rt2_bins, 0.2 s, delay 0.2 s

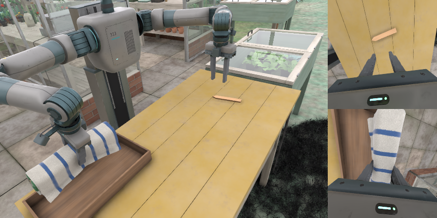R 473 -562 123, -37 0 -93, -93 -2 37, 58. L 637 128 153, 0 1 -100, 100 1 0, 50. Base. Camera 1078 -732 636, -58 60 -56, 76 64 -9

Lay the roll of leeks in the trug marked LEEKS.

0 141 129 112 128 120 129 150 128 128 128 128 128 128 156 128 128 128
